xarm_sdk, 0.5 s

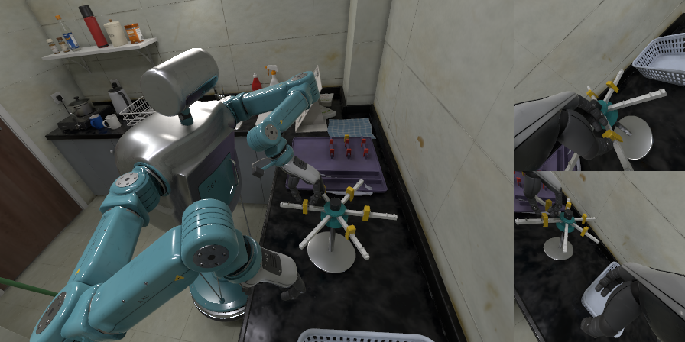R 489 -309 313, -24 -9 -97, 84 47 -26, 52, tips 15 14 124, 21 80 125, 4 80 125. L 472 -11 257, 2 -2 -100, -98 -19 -1, 22, tips 15 -28 124, 24 -64 125, 7 -65 126. Base. Camera 620 -475 766, -42 66 -62, 89 44 -14
right.set_servo_cartesian([489.4, -308.9, 312.5, -165.0, -2.2, 118.7])
right.set_gripper_position(459)
right.move_thumb(15.0, 13.5, 124.1)
right.move_index(21.1, 80.2, 125.3)
right.move_middle(4.1, 80.4, 124.9)
left.set_servo_cartesian([472.3, -11.1, 257.1, -179.2, -1.5, -79.2])
left.set_gripper_position(194)
left.move_thumb(14.9, -27.6, 124.2)
left.move_index(24.2, -64.2, 125.4)
left.move_middle(6.7, -64.9, 125.7)
base.move(0.0, 0.0, 0.0)

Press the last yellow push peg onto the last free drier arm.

right.set_servo_cartesian([489.4, -309.0, 312.4, -165.0, -2.2, 118.7])
right.set_gripper_position(460)
right.move_thumb(14.8, 13.7, 124.0)
right.move_index(21.1, 79.9, 125.0)
right.move_middle(4.1, 80.5, 124.8)
left.set_servo_cartesian([472.8, 46.5, 298.4, -179.2, -1.5, -74.1])
left.set_gripper_position(201)
left.move_thumb(14.8, -28.3, 124.1)
left.move_index(24.2, -65.6, 125.7)
left.move_middle(6.7, -66.3, 126.0)
base.move(-0.1, 0.2, 0.0)
